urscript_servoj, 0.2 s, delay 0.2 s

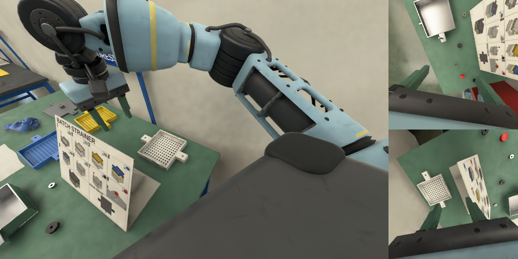R joints 123 10 -83 81 -79 100 -127, 488 0 345, 4 1 -100, -34 94 0, 58. L joints 0 128 26 104 125 -84 27, 421 386 377, 0 0 -100, 0 -100 0, 110. Torso joints 464. Base. Head -32 46. Camera 144 -43 584, 59 -36 -72, -52 -85 0
servoj([2.1511, 0.1744, -1.4565, 1.4107, -1.3827, 1.7406, -2.2233]) # right
rq_move(120) # right
servoj([0.0063, 2.2320, 0.4595, 1.8187, 2.1873, -1.4684, 0.4781]) # left
rq_move(0) # left
set_torso([0.464])
set_base([0.000, 0.000, 0.0000])
set_head([-0.5511, 0.7995])

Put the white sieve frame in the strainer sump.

servoj([2.1353, 0.1851, -1.4644, 1.4149, -1.3967, 1.7281, -2.2467]) # right
rq_move(137) # right
servoj([0.0052, 2.2336, 0.4600, 1.8184, 2.1874, -1.4683, 0.4787]) # left
